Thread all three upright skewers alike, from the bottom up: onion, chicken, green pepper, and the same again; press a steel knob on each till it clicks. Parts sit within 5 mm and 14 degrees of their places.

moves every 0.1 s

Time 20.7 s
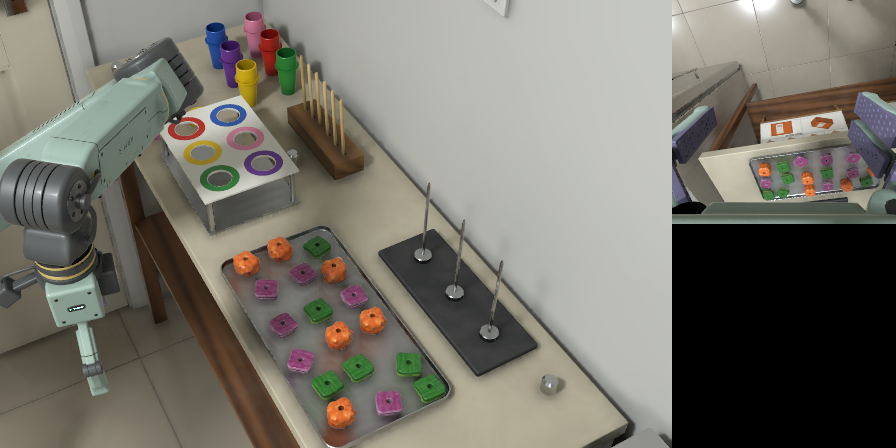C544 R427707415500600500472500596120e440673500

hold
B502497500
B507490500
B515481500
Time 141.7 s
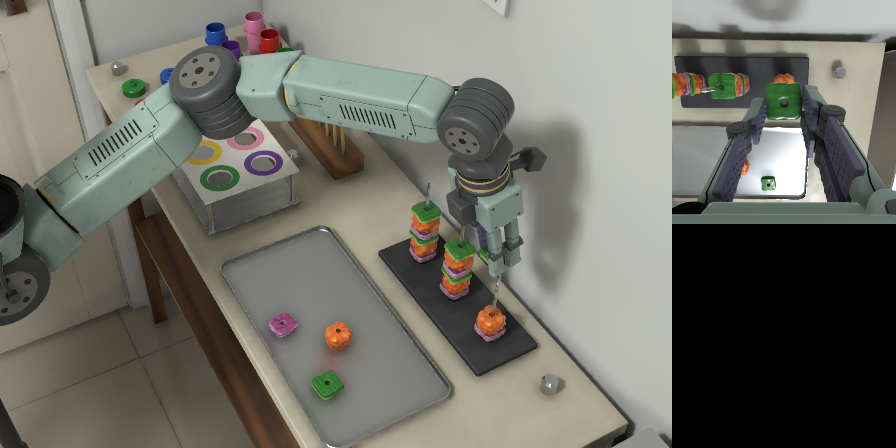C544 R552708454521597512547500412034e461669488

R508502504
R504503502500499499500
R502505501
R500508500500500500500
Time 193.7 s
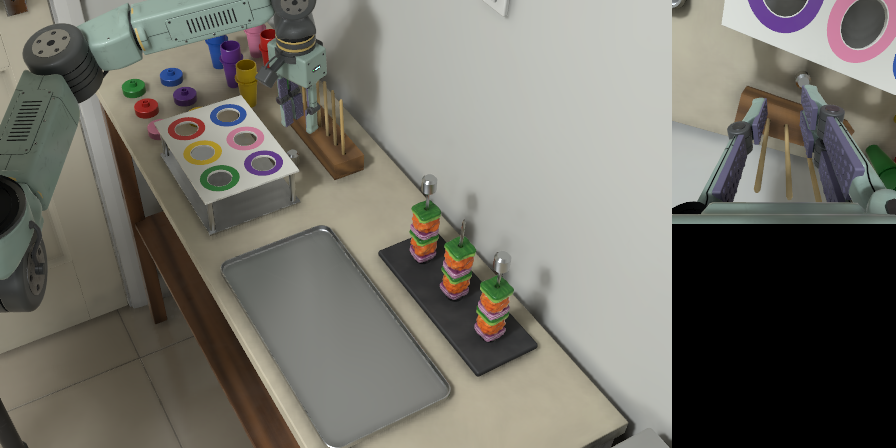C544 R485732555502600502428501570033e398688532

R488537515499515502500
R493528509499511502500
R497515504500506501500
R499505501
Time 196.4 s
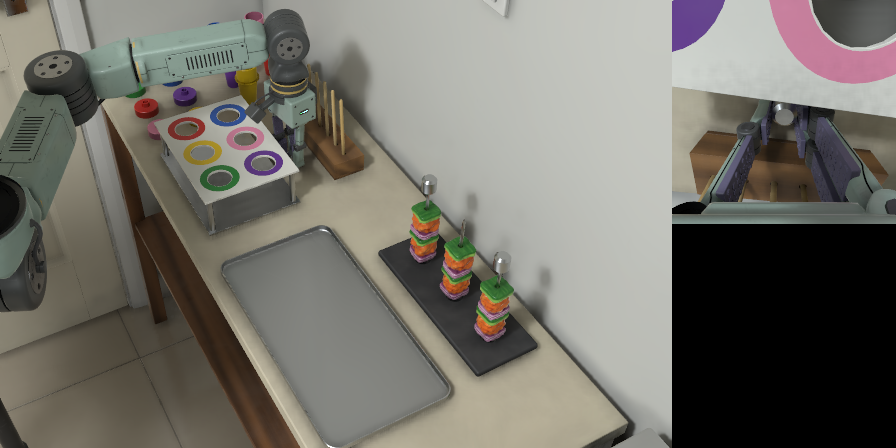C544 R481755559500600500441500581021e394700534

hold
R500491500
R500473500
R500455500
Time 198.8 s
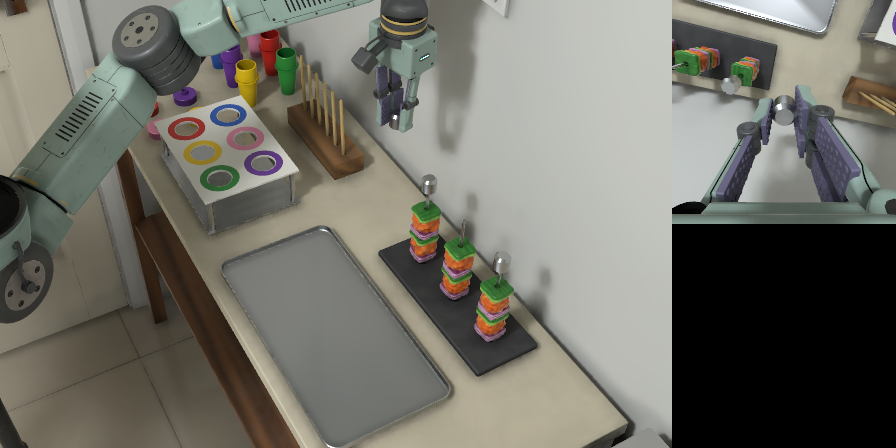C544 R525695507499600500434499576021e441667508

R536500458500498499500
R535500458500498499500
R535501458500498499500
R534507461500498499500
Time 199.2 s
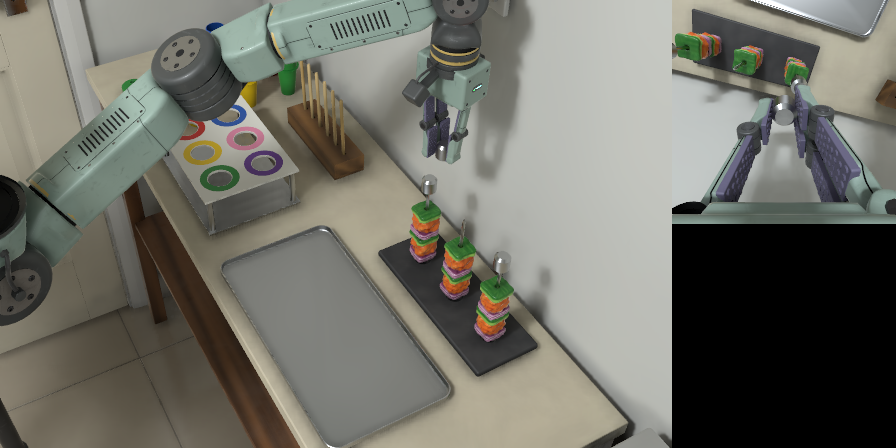C544 R538695491499600500432500574021e457667493

R528520467
R520529477
R510531490
R502524498
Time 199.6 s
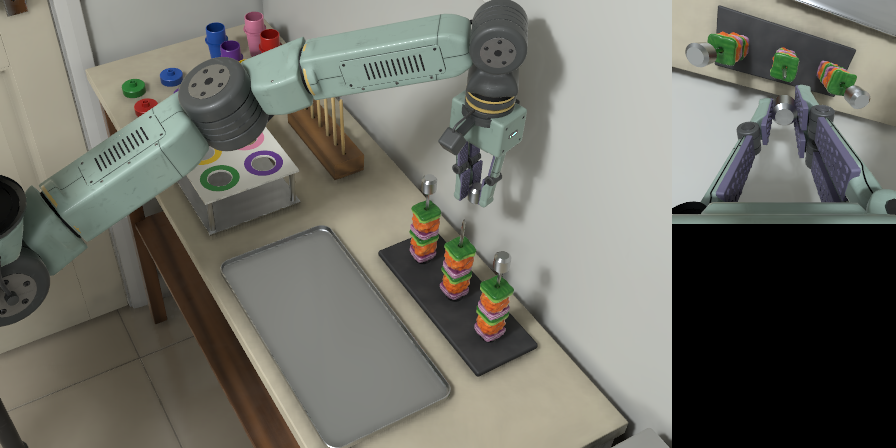C544 R549706479500600500431500573021e464673486

R499511501
R499502500
hold
R500500500
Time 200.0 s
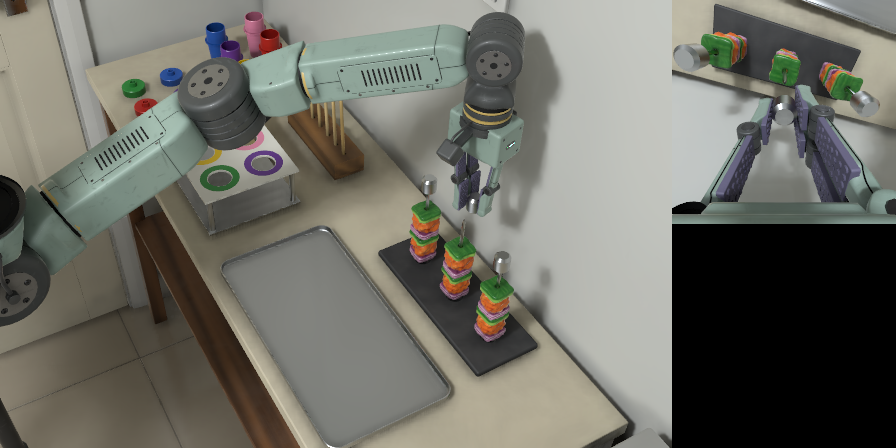C544 R549709479500600500431500573021e463674489

R498500498
R492500493
R490501491
R492501493
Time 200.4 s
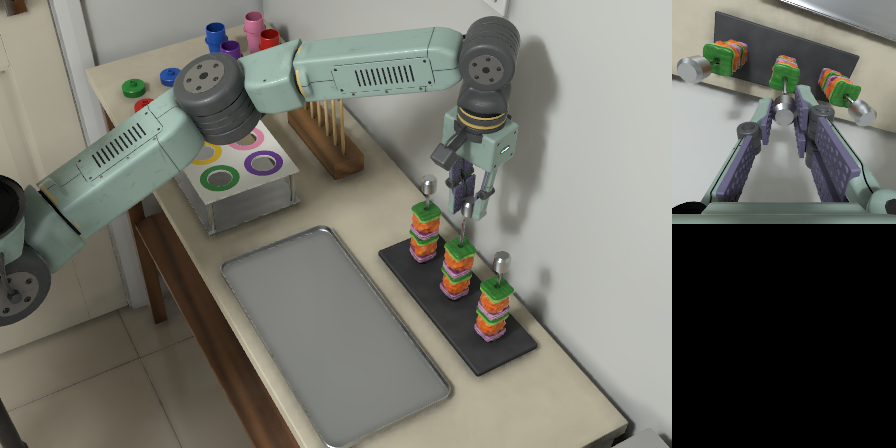C544 R547709476501600500431500573021e461674491

R496503496
R498504498
R500506499
R500508500
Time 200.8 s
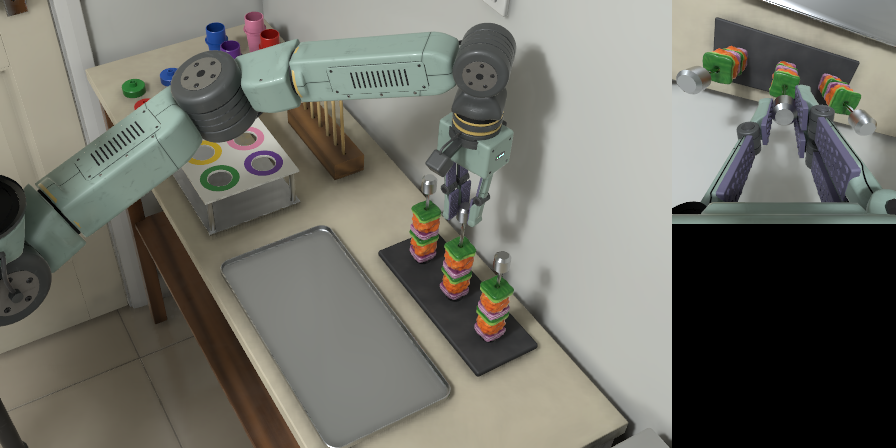C544 R545711475500600500431500573021e460674493

R500509500
R500508501
R500505501
R500503500
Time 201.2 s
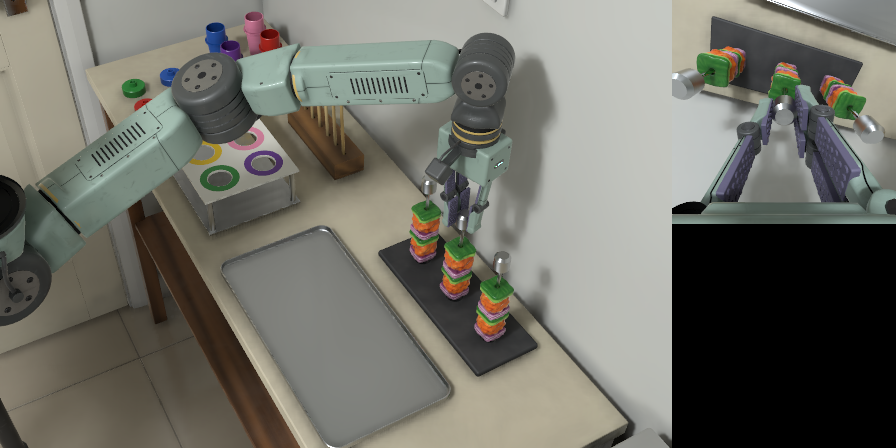C544 R545714475500600500431500573021e460676494

hold
hold
hold
R500504500
R500509500
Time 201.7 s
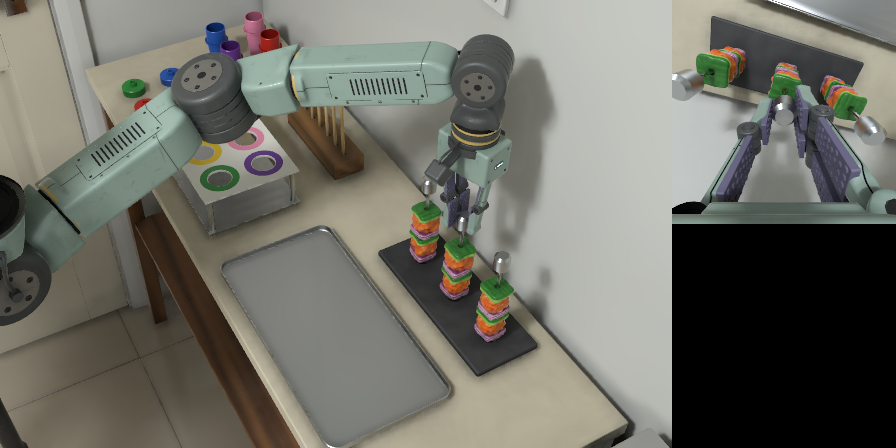C544 R545714475501600500431500573021e460676494

R500514500
R500517500
R500518500
hold
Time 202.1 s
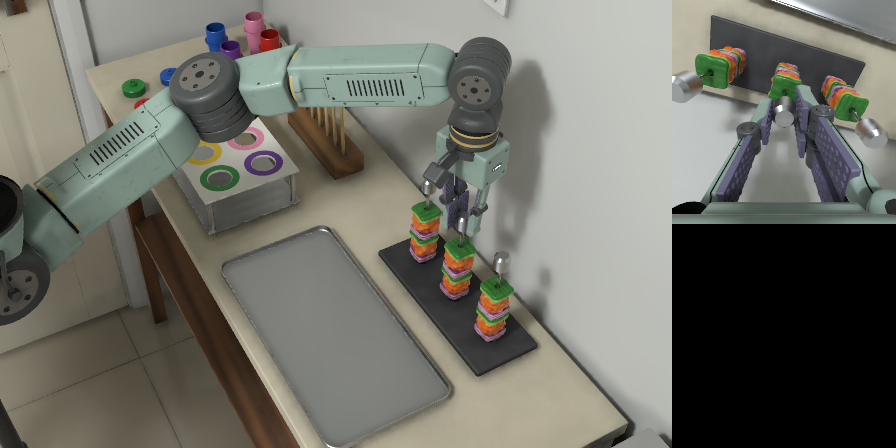C544 R545715475502600500431501573021e459677495

hold
hold
R501509500
R500504500
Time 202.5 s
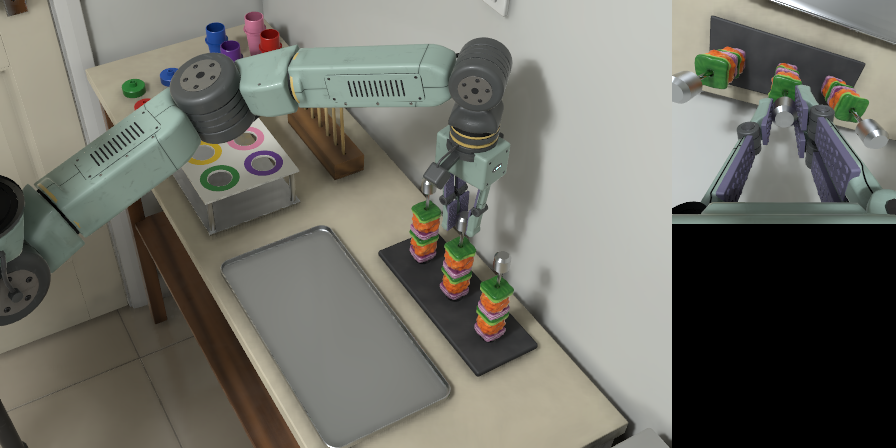C544 R545715475501600500431501573021e459677495

R500500500
R500498501
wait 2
R500500500500500500500
hold
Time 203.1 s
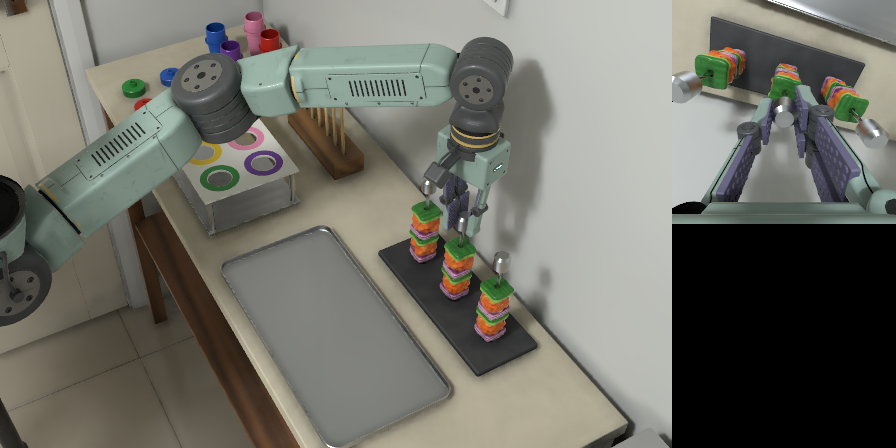C544 R545715475501600500431501573021e459676495

hold
hold
R500500500500500500530
hold
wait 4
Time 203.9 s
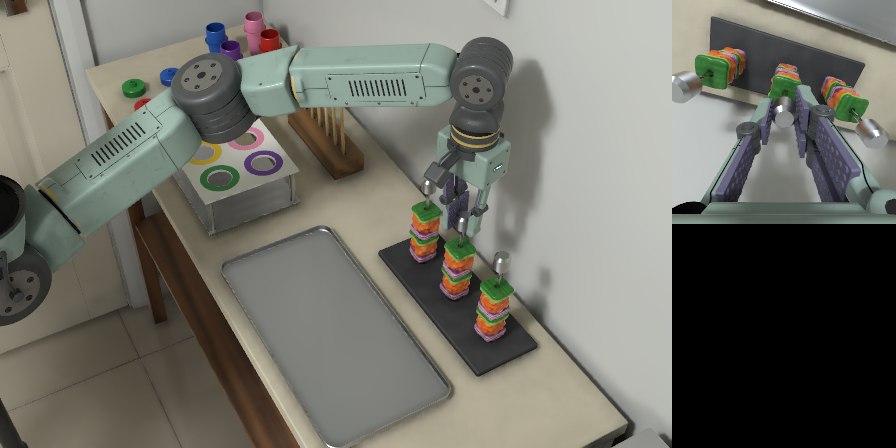C544 R545715475501600500431501573022e459676495

hold
hold
hold
hold
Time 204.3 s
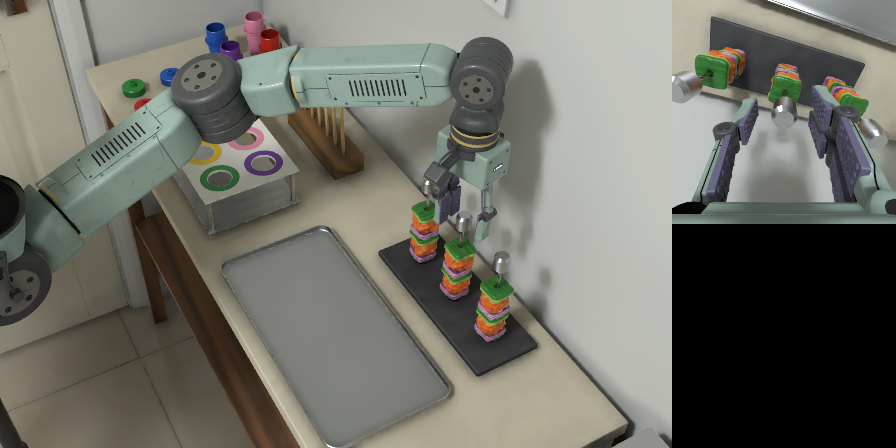C544 R545715475501600500431501573051e459676495

R499499500
R495488498
R490474495500500501500
R479472488
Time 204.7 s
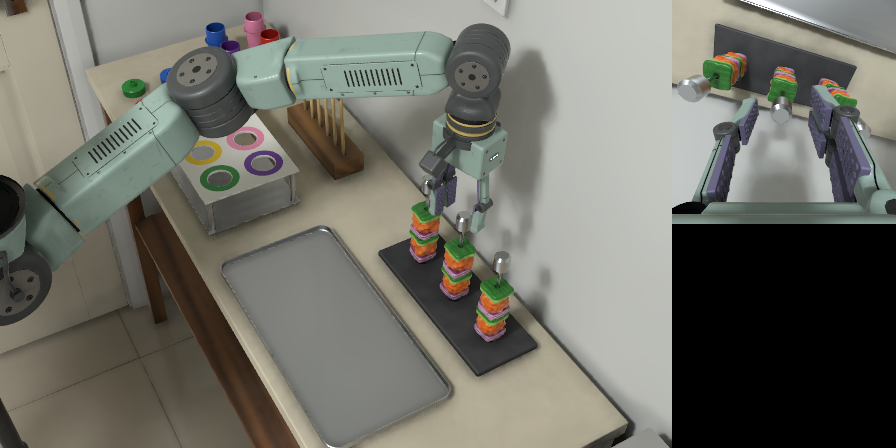C544 R542708474500600500431500573051e458674495

R467479482
R461485480
R460487479
R466490481
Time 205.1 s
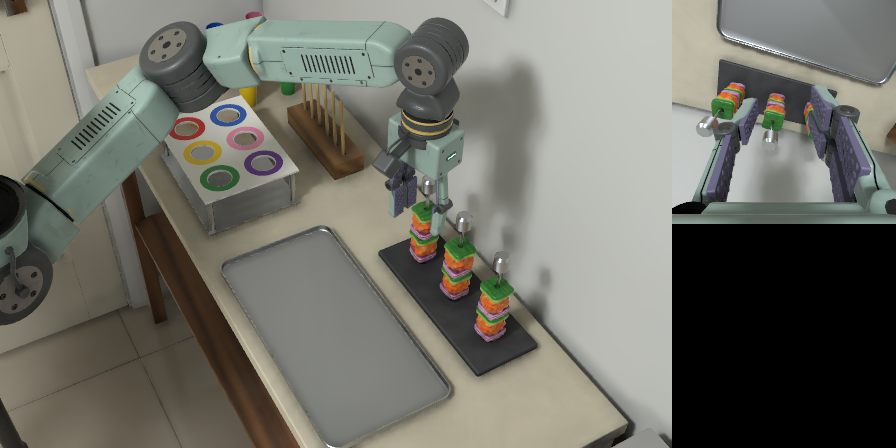C544 R526702465501600500431500573051e450669502

R475493487
R486496493
R494499497
hold
